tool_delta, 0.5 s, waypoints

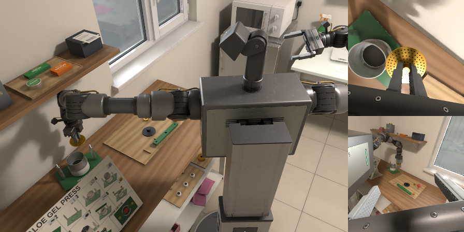R 472 599 1089, -99 15 -2, -8 -38 92, 110. L -585 1001 984, -12 99 7, 21 -5 98, 14. Base. Camera 1156, -5 66 75, 100 7 0

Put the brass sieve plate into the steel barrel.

R500500500 L481416517506484489494 B500500500
